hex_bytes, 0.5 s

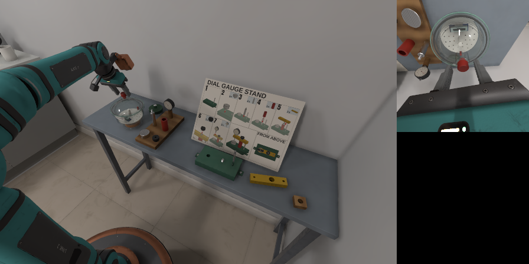R -361 458 775, 11 93 35, -96 1 27, 50. Camera 653, 0 68 74, 100 0 0

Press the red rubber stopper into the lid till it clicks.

79A7F74488008008008B5
